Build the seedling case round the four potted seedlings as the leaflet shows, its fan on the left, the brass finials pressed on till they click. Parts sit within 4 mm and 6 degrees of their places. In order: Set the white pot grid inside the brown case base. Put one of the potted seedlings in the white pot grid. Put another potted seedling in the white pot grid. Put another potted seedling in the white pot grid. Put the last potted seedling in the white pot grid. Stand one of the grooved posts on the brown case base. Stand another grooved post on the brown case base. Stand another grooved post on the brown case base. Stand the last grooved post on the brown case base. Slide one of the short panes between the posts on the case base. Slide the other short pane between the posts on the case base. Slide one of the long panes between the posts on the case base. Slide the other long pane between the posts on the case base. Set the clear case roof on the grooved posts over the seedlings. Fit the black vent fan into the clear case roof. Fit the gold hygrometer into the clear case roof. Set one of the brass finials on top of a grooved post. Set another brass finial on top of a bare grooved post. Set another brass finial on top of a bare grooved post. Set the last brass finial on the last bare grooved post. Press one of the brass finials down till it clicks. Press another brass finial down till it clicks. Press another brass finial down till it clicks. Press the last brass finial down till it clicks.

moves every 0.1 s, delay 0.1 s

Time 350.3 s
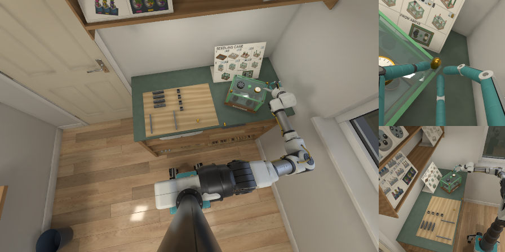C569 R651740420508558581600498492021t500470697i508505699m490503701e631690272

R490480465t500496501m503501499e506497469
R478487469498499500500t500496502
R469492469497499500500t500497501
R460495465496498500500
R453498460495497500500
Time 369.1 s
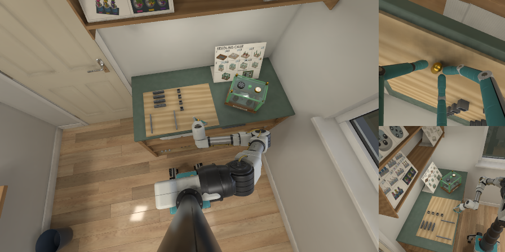C569 R514785367500580560400500500022t500465699i507504700m493504700e601711307

hold
hold
Ri501501500
Ri502501500
Rt500504502i501501500m512493495
Rt500515497i501500500
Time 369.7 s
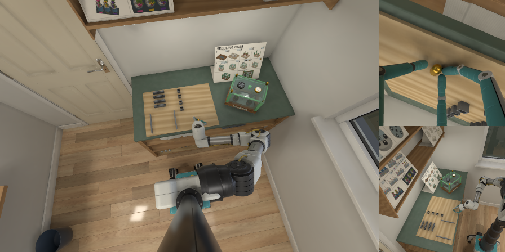C569 R514786368500580560400500500021t500465699i507504699m493504699e600711307

Rt500515497m512493494
R499499499t500515497i490494496m512494494
Rt500501501i488493495m512493494
Rt500498501
Rt500504502i488493495m512493494
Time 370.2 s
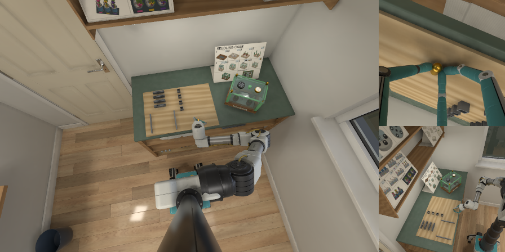C569 R514785368500580560400500500012t500472699i507503699m501498696e600711307

Rt500515497i488493495
Rt500516496i488492495m513495494
Rm512495493
Rt500512496m510492493
Ri490490494m508488492
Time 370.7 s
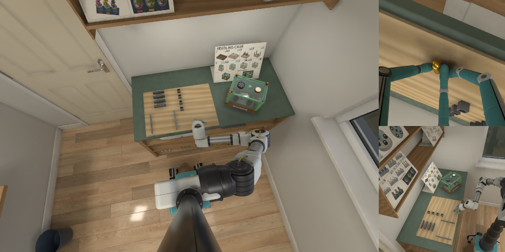C569 R514785368500580560400500500017t500480698i498502696m520493685e600711307

Ri490491494m508489492
Ri489492493m506488491
Rt500491500i513506505m494500505
Rt500490501i512506506m491508508
Rt500489502i512507506m493511508
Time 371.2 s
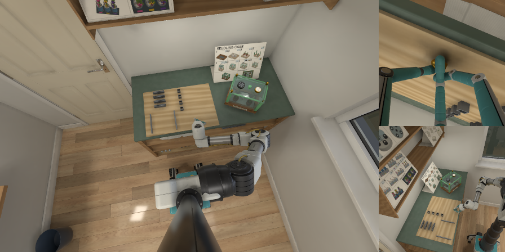C569 R514785368500580560400500500026t500479696i495498694m527482678e600711307

Rt500489501i513505505m494514508
Rt500489501i515504505m494514508
Rt500491500i516502504m493513507
Rt500499500i508502502m488506507
Rt500503499m489503506
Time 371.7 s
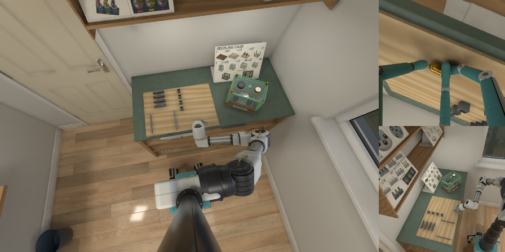C569 R514785368500580560400500500030t500464698i509505700m517497688e600711307

Rt500505499i506500502m491501505
Rt500503500i505500502m495502504
Rt500503500i504499502m496502504
Rt500504500i503498501m496503504
Rt500505500i502498500m495504504
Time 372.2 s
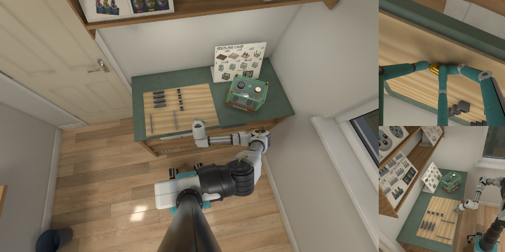C569 R514785368500580560400500500023t500467698i508505700m511496692e600711307

Rt500506500i501497500m493506505
Rt500507499i500497499m491507505
Rt500489500i504498498m494502499
Rt500487502i507499499m496502499
Rt500485502i503499500m500500498
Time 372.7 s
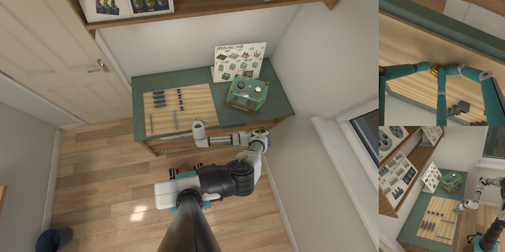C569 R514785368500580560400500500022t500465698i508505699m505496693e600711307

Rt500491500i503500501m504499496
Rt500496499i503501502
Ri503501503
Rt500502500
Ri504502503
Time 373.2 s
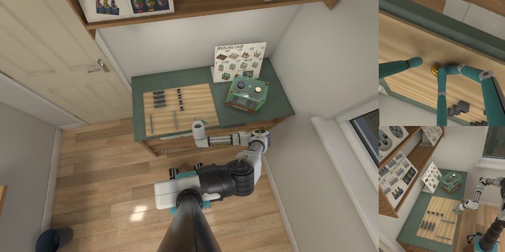C569 R513785368500580560400500500031t500454698i508504699m509495688e600711307

Ri505503502
Ri507504501
Ri508505501
Ri508504500
Ri508504501
